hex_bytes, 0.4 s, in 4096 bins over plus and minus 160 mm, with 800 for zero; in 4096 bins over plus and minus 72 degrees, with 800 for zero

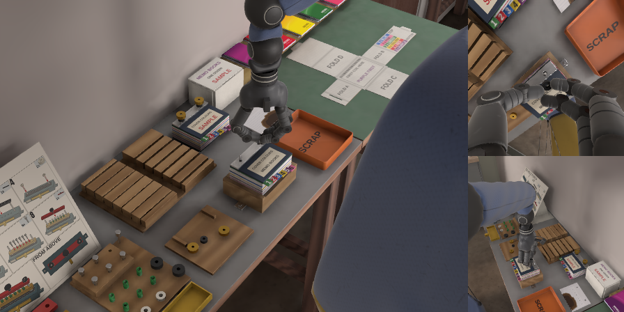R 71 1099 1265, 0 100 -1, 99 0 14, 1, tips 0 -15 159, 15 16 161, -15 2 156. Base. Camera 2028, 0 67 74, 100 0 0

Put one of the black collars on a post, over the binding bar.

84C7E180F800800800FFF800800800800800800800800800800800800
